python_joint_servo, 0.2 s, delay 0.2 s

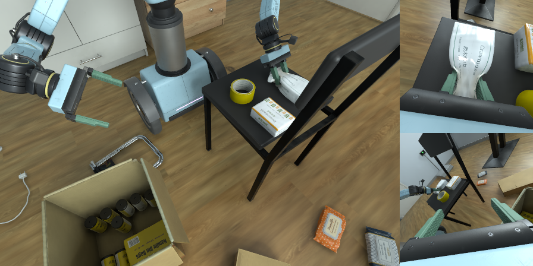R joints -1 51 15 98 -75 71 -39, 441 -384 681, 51 72 -46, 67 -67 -31, 110. L joints 33 45 -61 100 -164 58 61, 512 248 488, 64 1 -77, 1 -100 0, 39. Torso joints 9. Camera 892 -386 1059, -50 29 -81, 56 83 -5
right.servo_j([-0.015, 0.899, 0.264, 1.713, -1.316, 1.240, -0.675])
right.gripper.move(0.110)
left.servo_j([0.583, 0.784, -1.071, 1.749, -2.860, 1.016, 1.064])
left.gripper.move(0.039)
torso.move(0.009)

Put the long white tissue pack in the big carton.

left.servo_j([0.586, 0.785, -1.072, 1.744, -2.851, 1.013, 1.054])
left.gripper.move(0.025)
